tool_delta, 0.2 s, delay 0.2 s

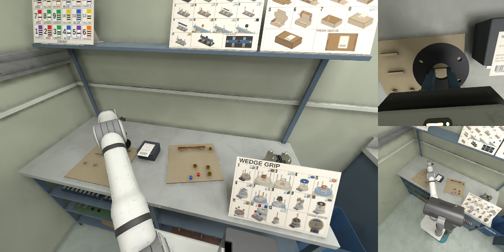R -456 673 726, 0 100 0, 98 -1 -21, 26. Base. Head -77 36. Camera 780, 0 59 81, 100 0 0

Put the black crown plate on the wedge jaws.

R513551436500500500508 B500500500
